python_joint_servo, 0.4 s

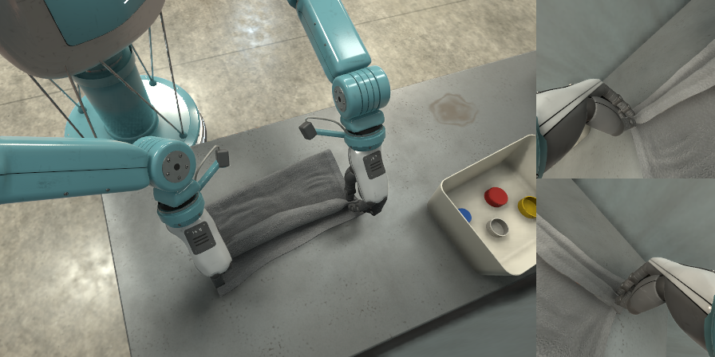R joints 108 30 -128 97 -138 62 -64, 609 -210 29, 0 0 -100, 91 -41 0, 1, tips 17 39 123, 22 55 126, 5 54 124. L joints 79 0 -61 36 45 -46 10, 735 41 29, 0 0 -100, -91 41 0, 2, tips 15 -37 124, 21 -54 126, 3 -55 124. Torso joints 137. Camera 728 -275 618, -23 38 -90, 78 62 6
right.servo_j([1.883, 0.530, -2.237, 1.691, -2.410, 1.081, -1.110])
right.gripper.move(0.001)
right.move_thumb(0.017, 0.039, 0.123)
right.move_index(0.022, 0.055, 0.126)
right.move_middle(0.005, 0.054, 0.124)
left.servo_j([1.378, 0.006, -1.062, 0.628, 0.783, -0.795, 0.169])
left.gripper.move(0.002)
left.move_thumb(0.015, -0.037, 0.124)
left.move_index(0.021, -0.054, 0.126)
left.move_middle(0.003, -0.055, 0.124)
torso.move(0.137)

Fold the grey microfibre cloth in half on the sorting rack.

right.servo_j([1.879, 0.525, -2.244, 1.689, -2.461, 1.092, -1.090])
right.gripper.move(0.037)
right.move_thumb(0.015, 0.021, 0.124)
right.move_index(0.021, 0.072, 0.125)
right.move_middle(0.004, 0.073, 0.125)
left.servo_j([1.374, 0.000, -1.059, 0.616, 0.762, -0.748, 0.190])
left.gripper.move(0.038)
left.move_thumb(0.015, -0.021, 0.124)
left.move_index(0.021, -0.073, 0.125)
left.move_middle(0.004, -0.073, 0.125)
